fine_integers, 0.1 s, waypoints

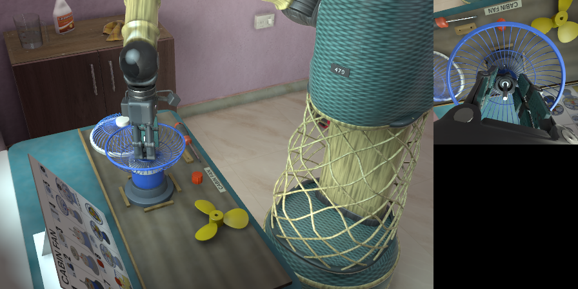R 779 -196 159, 0 0 -100, 78 62 0, 42. Camera 1384 551 864, -61 -53 -59, -66 75 2
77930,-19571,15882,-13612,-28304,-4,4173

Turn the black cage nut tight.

77886,-19615,15689,-19958,-24278,125,3247
